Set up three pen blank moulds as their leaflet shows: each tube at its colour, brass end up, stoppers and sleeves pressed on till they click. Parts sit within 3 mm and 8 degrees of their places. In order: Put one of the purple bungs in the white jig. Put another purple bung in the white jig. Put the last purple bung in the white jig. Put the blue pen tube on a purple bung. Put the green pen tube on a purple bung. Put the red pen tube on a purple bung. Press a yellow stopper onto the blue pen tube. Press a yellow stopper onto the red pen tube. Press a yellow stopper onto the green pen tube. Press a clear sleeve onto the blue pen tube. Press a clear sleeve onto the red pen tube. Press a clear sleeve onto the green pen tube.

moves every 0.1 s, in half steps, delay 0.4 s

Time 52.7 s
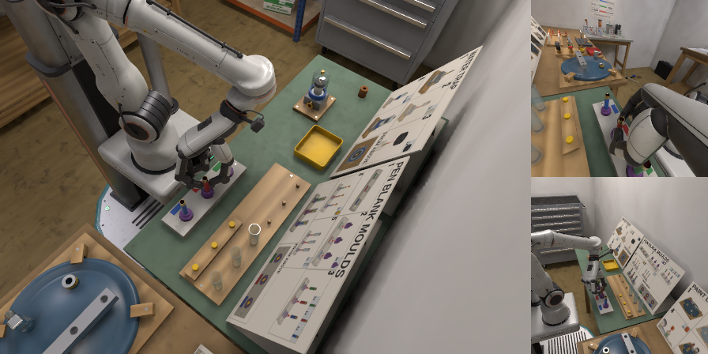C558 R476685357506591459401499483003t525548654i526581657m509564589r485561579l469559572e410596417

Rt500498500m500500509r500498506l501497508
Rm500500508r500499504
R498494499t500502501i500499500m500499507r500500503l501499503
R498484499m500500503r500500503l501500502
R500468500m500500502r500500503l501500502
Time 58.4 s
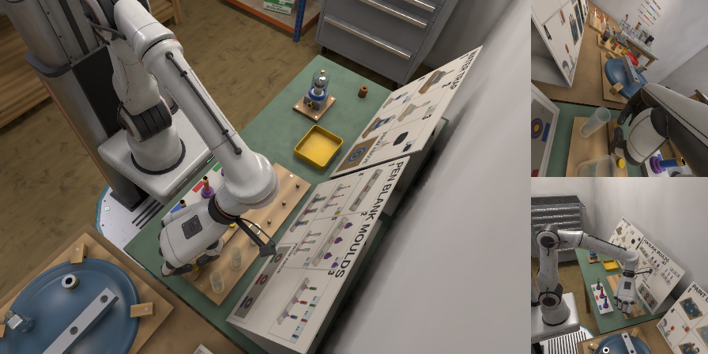C558 R472689309496600498409496459000t525551655i526579657m509562596r486559585l470557577e438595403

R479450579502520501500t501512494i501488493m500501498l501501499
R478456583502520501500
R478462581502518501500t502513494i503487493m500500498r500501498l500501498
R479478571503516503500
R484496556503512503500
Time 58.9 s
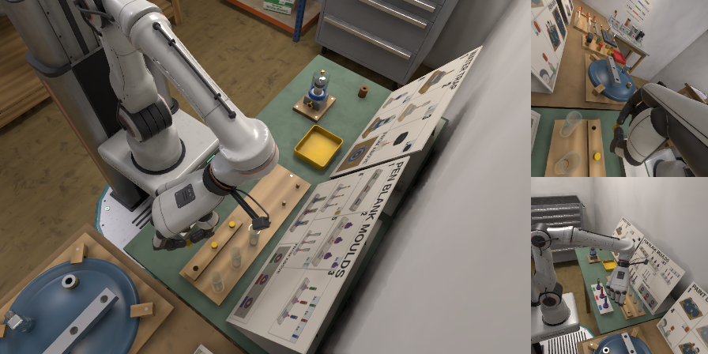C558 R469674322497600497405496469000t524551655i526579657m509563593r485560583l469558575e429594412

R491512535t502514493m500501498r500500498
R495516515504502501500
R499512504504502501500
hold
hold
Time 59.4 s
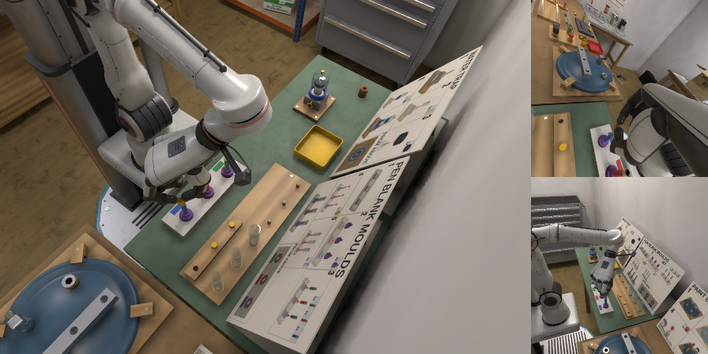C558 R464668341496600497402496482000t524551655i527579657m510563590r486561580l469559573e420595420

hold
R500506500
R503512499502500501500
R503516499
R500516500
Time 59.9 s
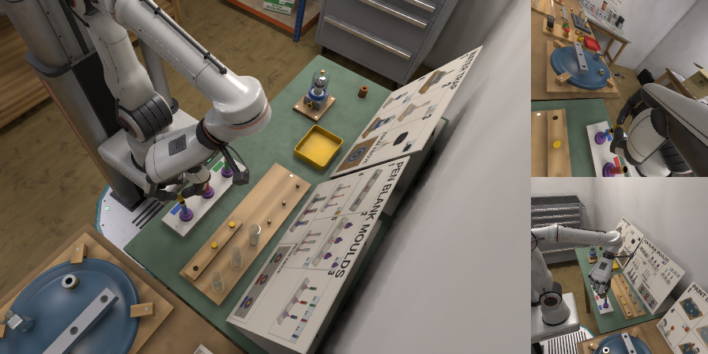C558 R463670342496600499402495483000t524551655i527579658m510564589r486561579l469559573e420595419

R498516499
R500516500
R499522502500500500500
R499524502
R499524502
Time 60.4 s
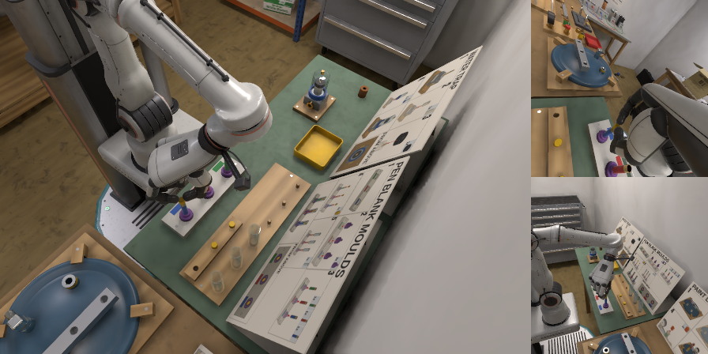C558 R464673341495600499402495483000t524551655i527579657m510564589r486561579l469559573e422594419

R499522502
R499512502
R499504502
R498496499
R498490499
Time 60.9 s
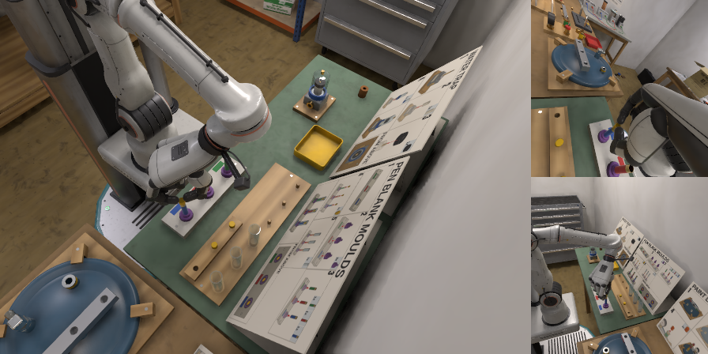C558 R464674341496600498401495483000t524551653i527580656m510564589r486561579l469559573e421594419

R500490500
hold
hold
hold
R500504500t501507497i500493496
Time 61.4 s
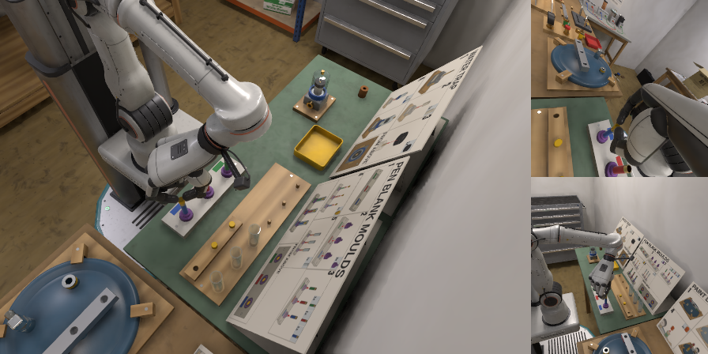C558 R464672342495600499402495483000t524551655i527579658m510564589r486561579l469559573e421594419

R500508500t500500499i500499500
Rt500499500i500501500
Rt500498500i501502500
Rt500497500i500503500
Rt500497500i500504500
R498498499t500492500i498509500m500498507r500500504l501497504
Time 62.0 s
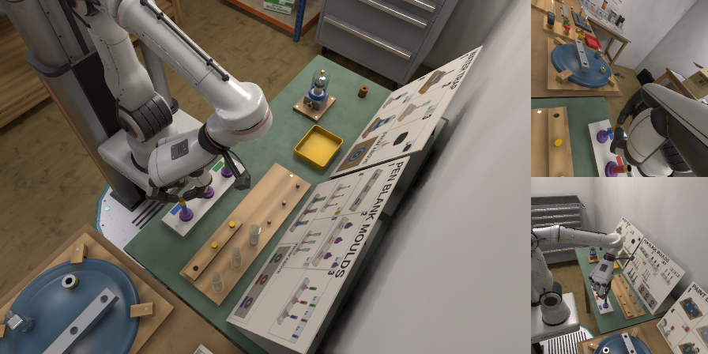C558 R464673342495600499402495483000t524551655i527579657m510564589r486561579l469559573e421594419

Rt500495500i498508499m500497510r500498505l500498504
Rm499498512r500497510l501498508
Rm499500509r500499506l501499505
R500496500t501501500i500499500r500500505l501500502
R500486500m500500503r500500503l500500502
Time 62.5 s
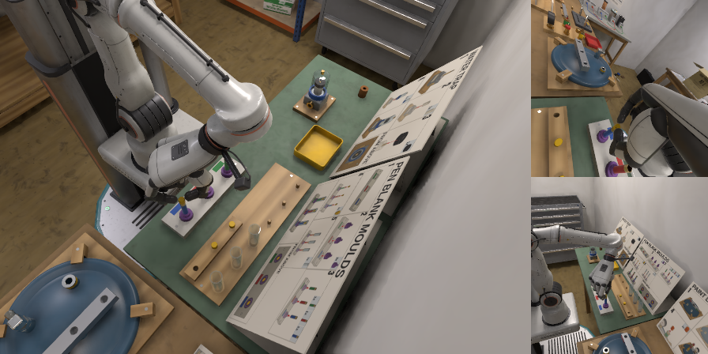C558 R464673341495600499402495483009t524545655i526587657m510563593r486560582l469558575e421594419

R503476497m500500502r500500503l500500502
R510472488500496500500
R522482476500492500500r500499502l501500502
R538504460500488500500
R549526446500482500500
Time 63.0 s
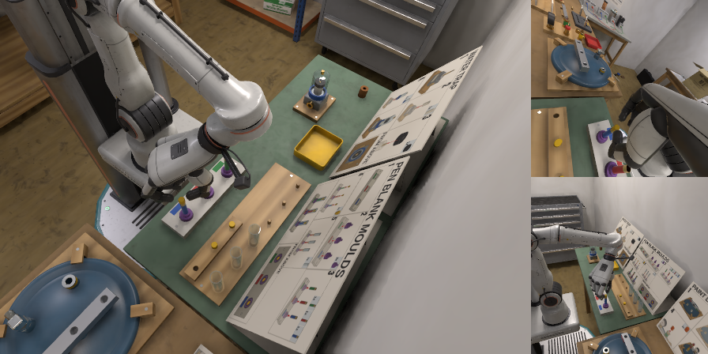C558 R464671341495600499402495483010t525544655i525590657m509561604r486558591l469556581e421594419

R554542442500478500500l500499501
R554552444499476497500
R544556453497480497500
R532550466497484497500
R516538482497490497500l501500500
